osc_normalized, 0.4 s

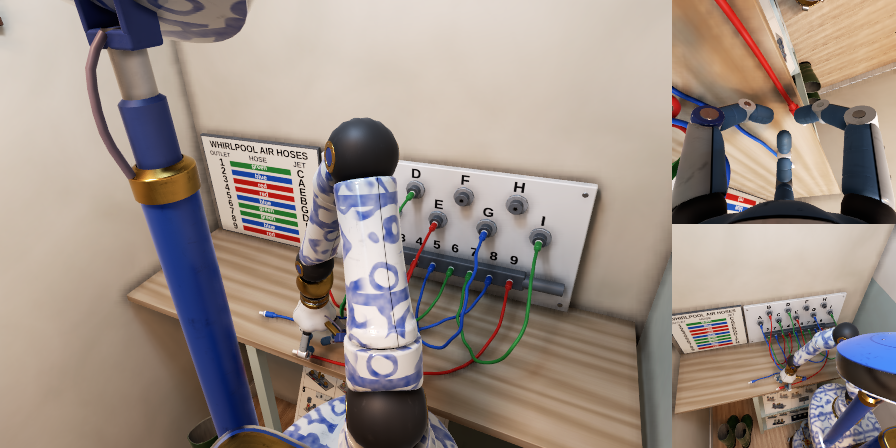R 294 284 919, 6 15 -99, -61 79 9, 26, tips 0 -21 132, 18 11 132, -18 11 132. Base. Camera -292 -167 1655, 73 46 -50, 49 -87 -7

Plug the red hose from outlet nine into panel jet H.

[-0.001, -0.008, -0.213, 0.000, 0.000, 0.000, 0.64, 0.000, 0.000, 0.000, 0.000, 0.000, 0.000, 0.000, 0.000, 0.000, 0.000, 0.000, 0.000]
